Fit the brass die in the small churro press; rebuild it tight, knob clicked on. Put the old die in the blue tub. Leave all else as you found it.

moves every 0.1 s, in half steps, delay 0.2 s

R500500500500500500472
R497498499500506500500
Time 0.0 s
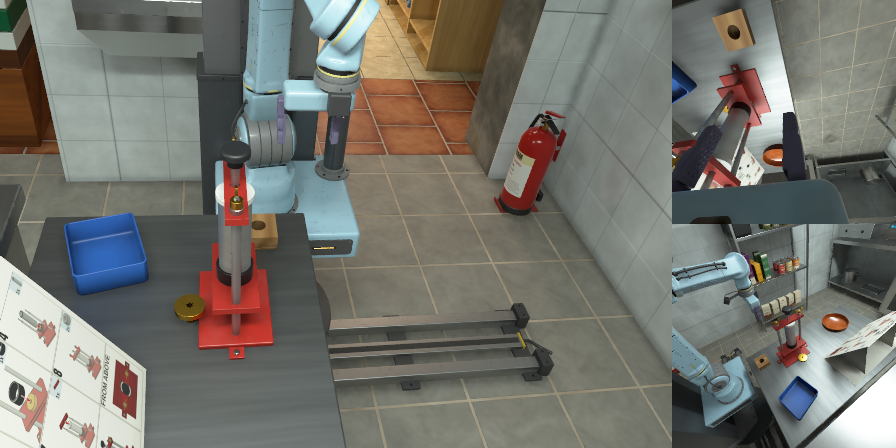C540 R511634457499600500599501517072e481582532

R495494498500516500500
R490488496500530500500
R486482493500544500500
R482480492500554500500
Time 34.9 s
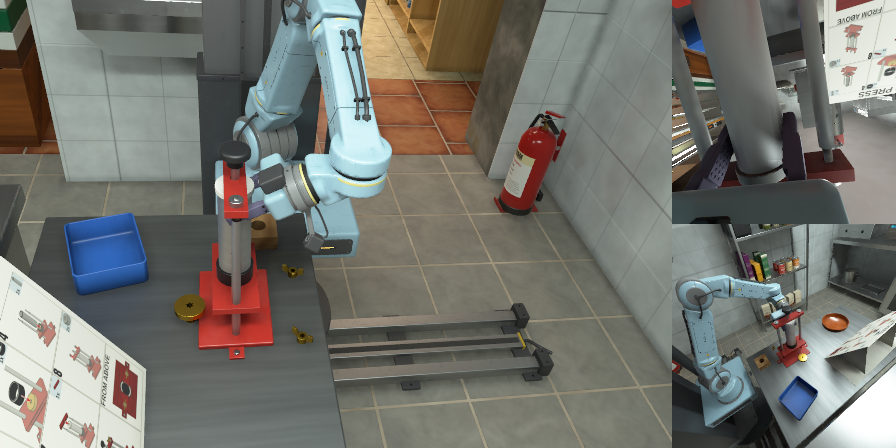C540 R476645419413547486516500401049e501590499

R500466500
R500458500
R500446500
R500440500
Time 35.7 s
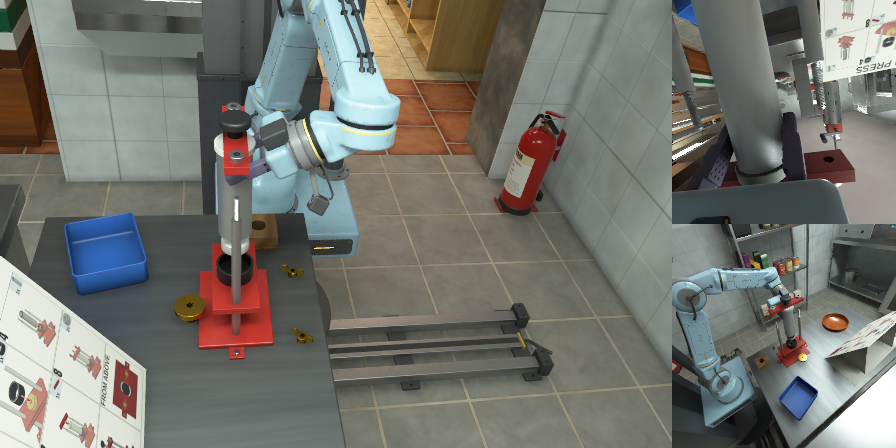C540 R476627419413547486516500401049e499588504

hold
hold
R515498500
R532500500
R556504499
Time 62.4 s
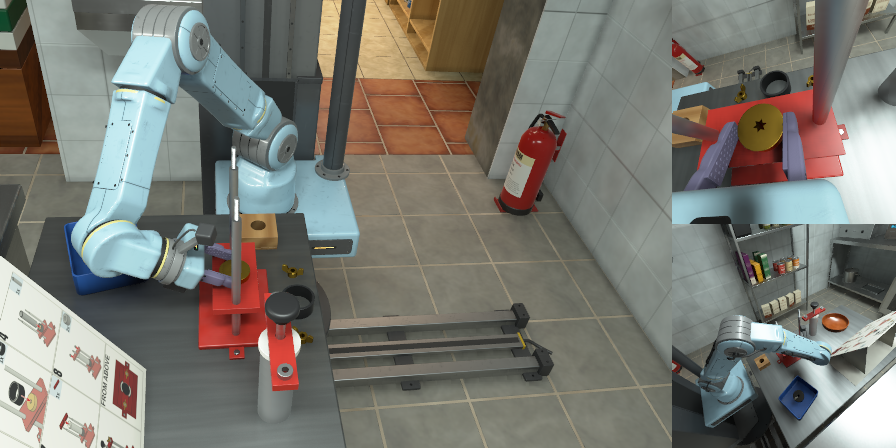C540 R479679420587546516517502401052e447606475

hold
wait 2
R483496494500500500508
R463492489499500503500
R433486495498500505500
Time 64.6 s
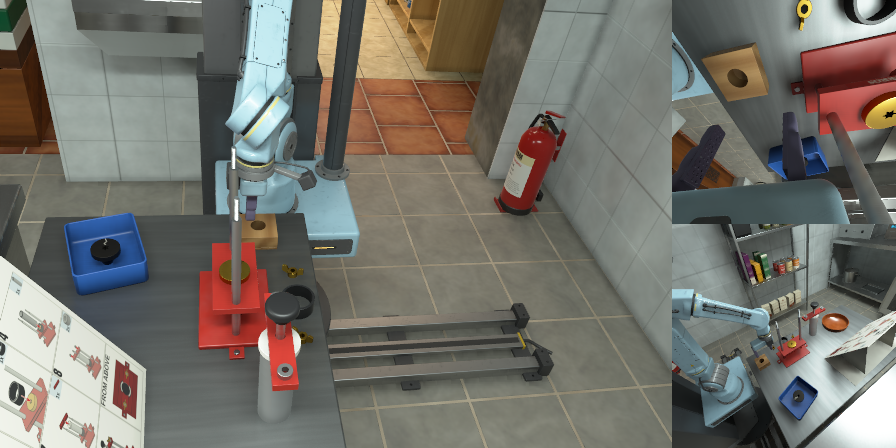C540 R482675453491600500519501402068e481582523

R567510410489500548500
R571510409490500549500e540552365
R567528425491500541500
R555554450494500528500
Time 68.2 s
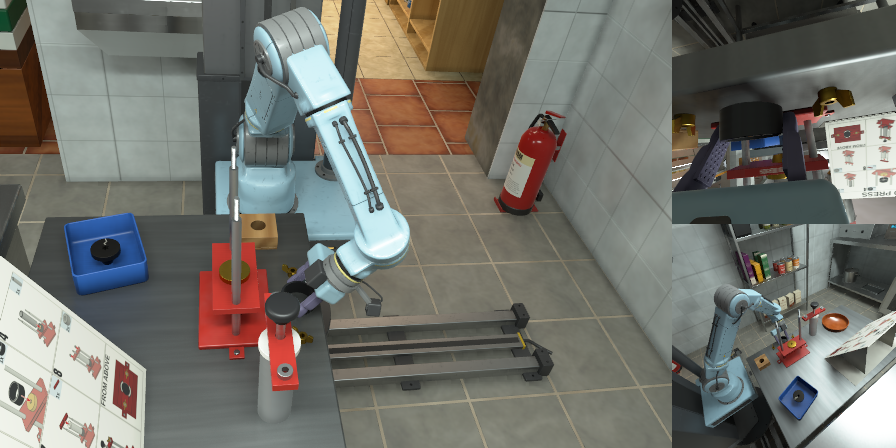C540 R504697422439579488520501402057e493602473

R476406499e481466553
R448428493
R417460488
R408488486
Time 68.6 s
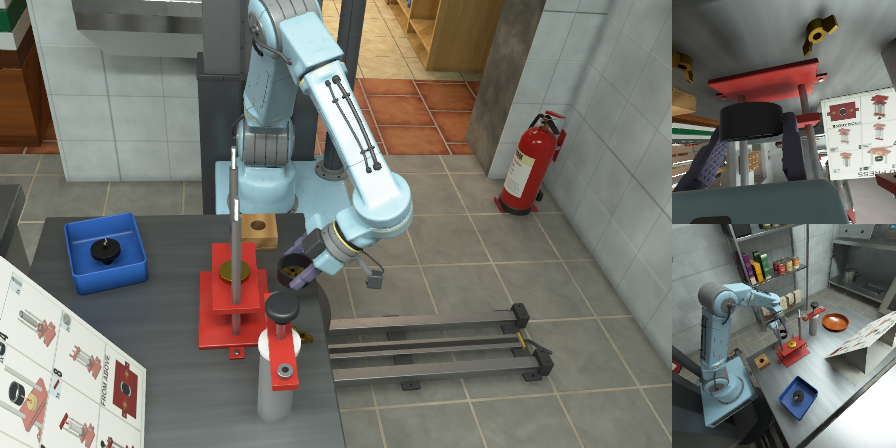C540 R501678422439579488520501402057e489595483

R419502487
R439506488
R458506493
R480502498
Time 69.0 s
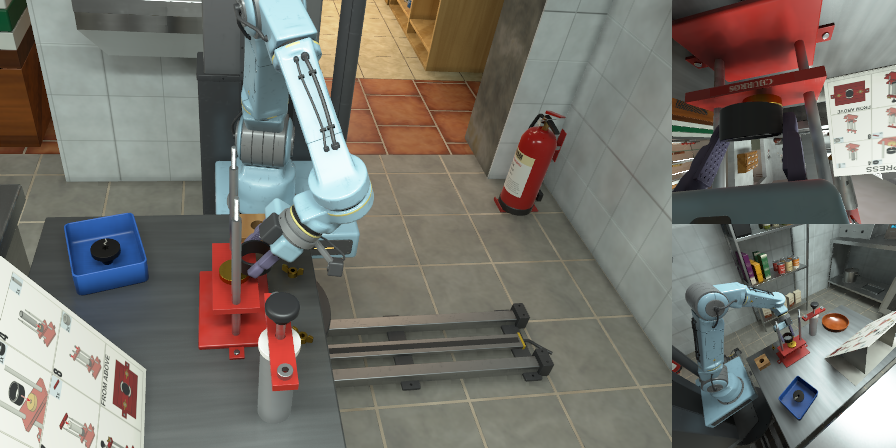C540 R483673419439579488520501402057e483592488

hold
hold
hold
R497508497503500490500
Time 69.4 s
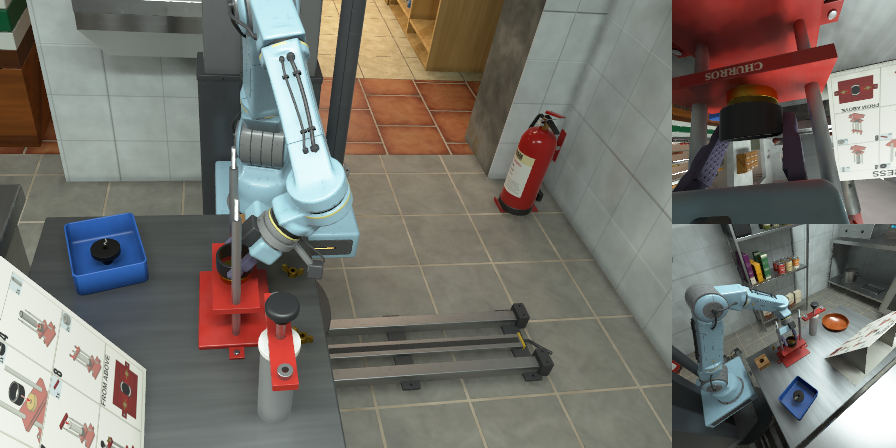C540 R477674418439578488520501402057e481592489

R492514497504500483500
R496512500504500488500
R505506502
R507508501500500504500
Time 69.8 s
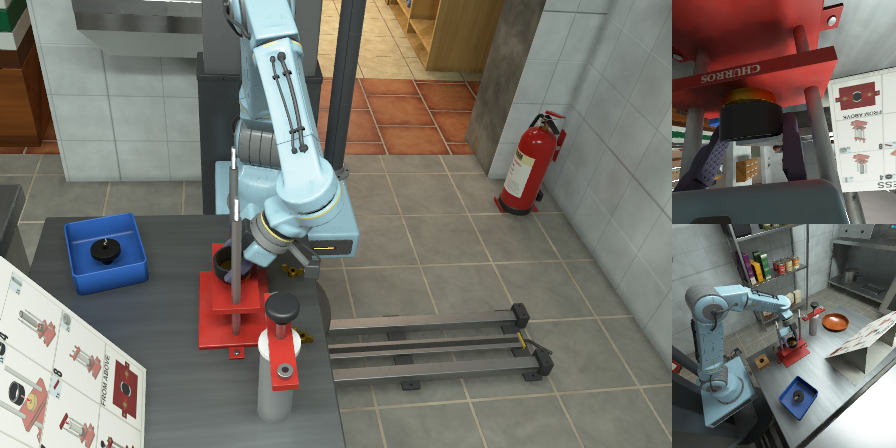C540 R476676418445583490520501402057e479592489

R504510500497500510500
R500510500497500514500
R498510501497500514500
hold
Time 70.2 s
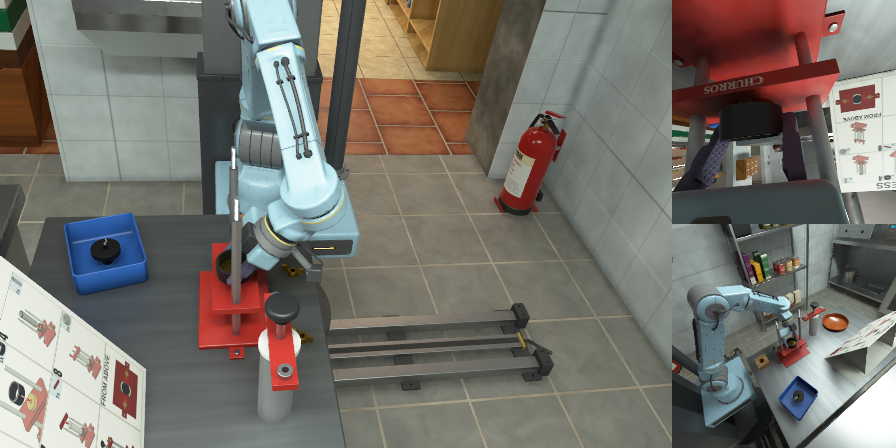C540 R477677418442581489520501402057e480592487

hold
hold
R500502500500500500510
R498502501500500500508
hold
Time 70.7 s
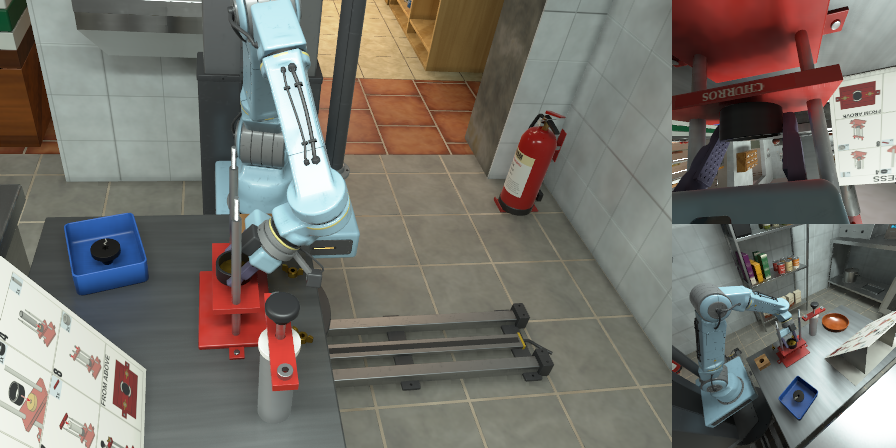C540 R477678418438578489520501402057e482593486

hold
hold
hold
hold
R518496501501500502503
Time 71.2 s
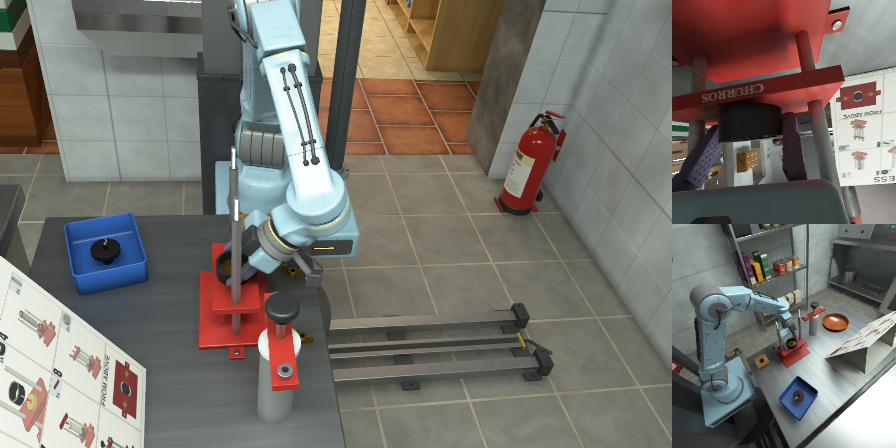C540 R477678418438578489520501402066e481593486

R538492502
R566486499502500504500
R583482488500502506500e532516472
R588482456497502514500
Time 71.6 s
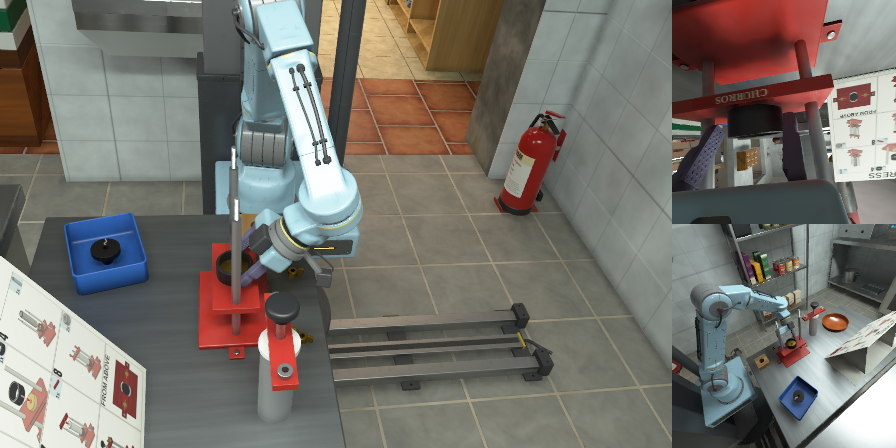C540 R482677418437577489520502402069e483593486

R578482425494502522500
R574484412493502526500
R573480408494502528500
R567482410493502526500
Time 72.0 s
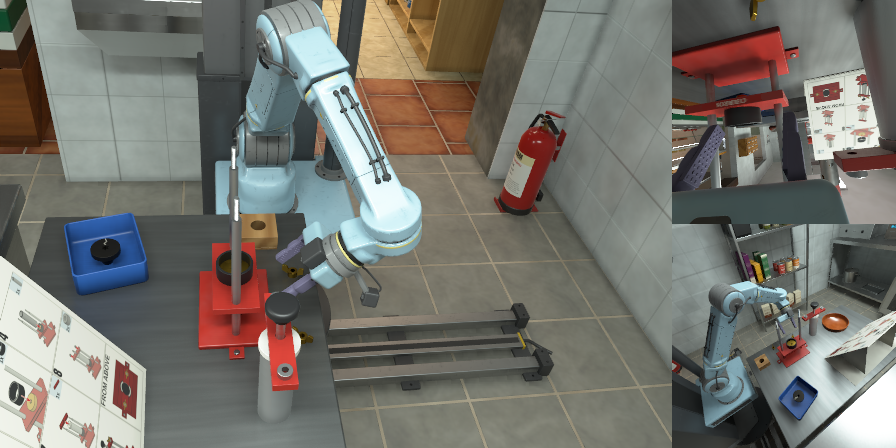C540 R500673407428569488518502402069e493600476

R560484415493500525500
R545486419494500522500
R522488422496500517500
R504492425496500512500
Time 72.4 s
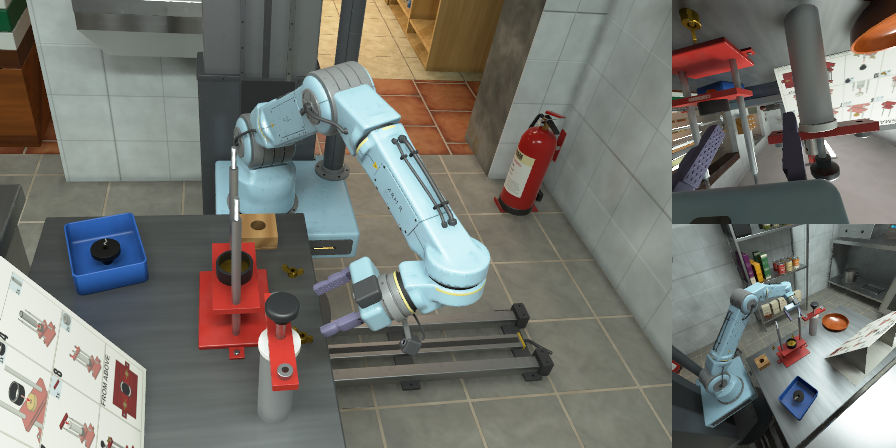C540 R515669388417554487517501401069e513617463

R491496441497500508500
R483498459
R485496478
hold
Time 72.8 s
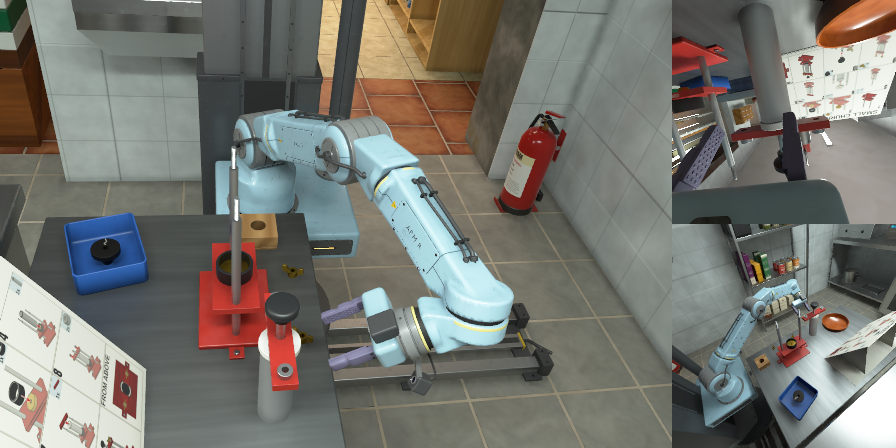C540 R516668374413547486516501401069e522634454

hold
hold
R487504499
R472510496
R457514494
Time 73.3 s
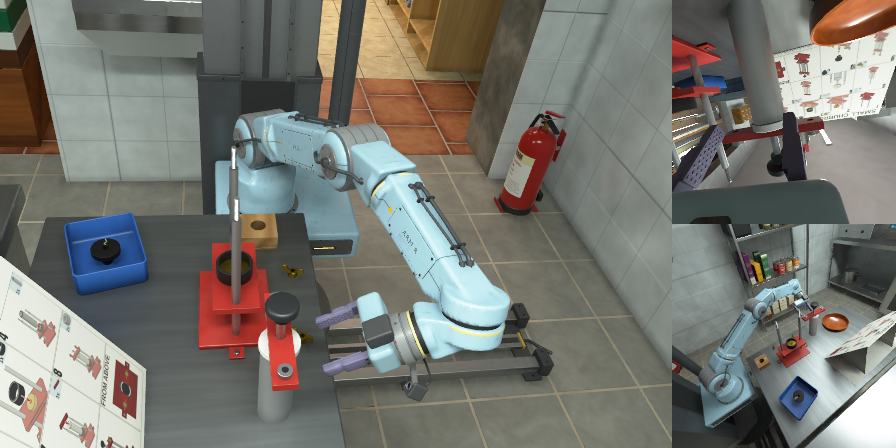C540 R514667373413547486516500401069e522637452

R450516494499500503500e461480494
R446516494
R450516494
R461510499
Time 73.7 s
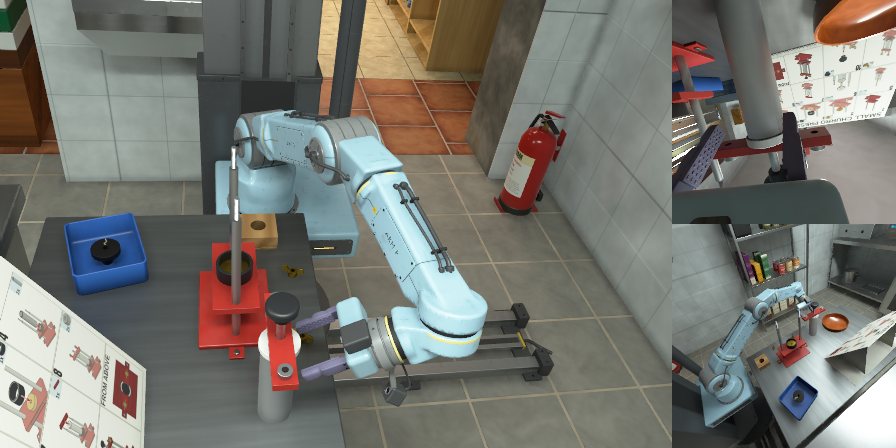C540 R506670372412546486516500401069e516633452

R473504502
R487502501
hold
hold
